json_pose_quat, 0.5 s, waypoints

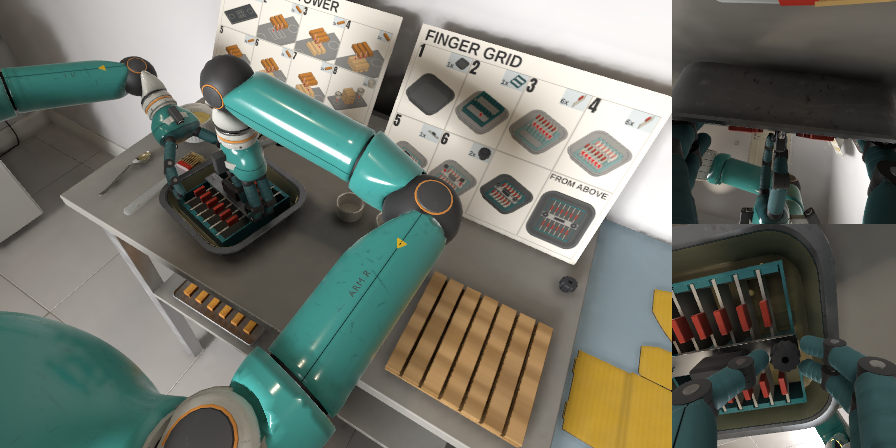R 478 -69 64, 0 1 -100, -57 -82 -1, 26, tips 0 -22 146, 12 21 146, -12 21 147. L 536 41 49, -41 -78 -48, 90 -43 -6, 126, tips 0 73 146, 12 -73 146, -12 -73 146. Camera 68 -328 594, 61 15 -78, 29 -96 4
{"right": {"position": [0.478, -0.069, 0.064], "rotation": [0.003, -0.954, 0.301, 0.001], "gripper": 0.026, "thumb": [0.000, -0.022, 0.146], "index": [0.012, 0.021, 0.146], "middle": [-0.012, 0.021, 0.147]}, "left": {"position": [0.536, 0.041, 0.049], "rotation": [0.248, 0.721, 0.471, -0.444], "gripper": 0.126, "thumb": [0.000, 0.073, 0.146], "index": [0.012, -0.073, 0.146], "middle": [-0.012, -0.073, 0.146]}}

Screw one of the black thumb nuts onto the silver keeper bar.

{"right": {"position": [0.480, -0.069, 0.059], "rotation": [0.004, -0.830, 0.557, 0.000], "gripper": 0.002, "thumb": [0.000, -0.008, 0.142], "index": [0.012, 0.011, 0.144], "middle": [-0.012, 0.009, 0.144]}, "left": {"position": [0.536, 0.042, 0.044], "rotation": [0.249, 0.723, 0.470, -0.441], "gripper": 0.125, "thumb": [0.000, 0.071, 0.147], "index": [0.012, -0.069, 0.148]}}
